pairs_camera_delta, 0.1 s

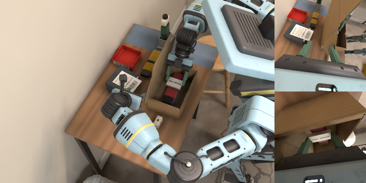R 176 -52 1350, -16 87 46, 90 32 -29, 68. L -4 6 1183, 36 -21 91, 90 33 -28, 58. Base. Camera 1944, -7 -54 -84

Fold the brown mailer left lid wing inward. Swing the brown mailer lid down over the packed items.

R: position x=+1 y=+2 z=+3 rotation rx=+0.4 ry=+0.2 rz=-0.2 grip=-10 | L: position x=+25 y=+0 z=+3 rotation rx=+4.6 ry=+1.8 rz=-1.5 grip=+1 | base forward=+0 left=+0 turn_left=+0.0
